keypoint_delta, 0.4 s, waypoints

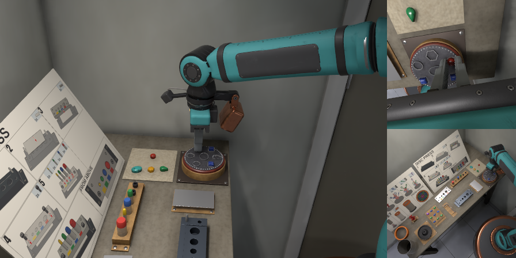R 29 565 806, 0 100 0, -2 0 100, 14. Camera 619, 2 54 84, 100 -3 0

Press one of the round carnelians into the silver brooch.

R500502500499500515500500487
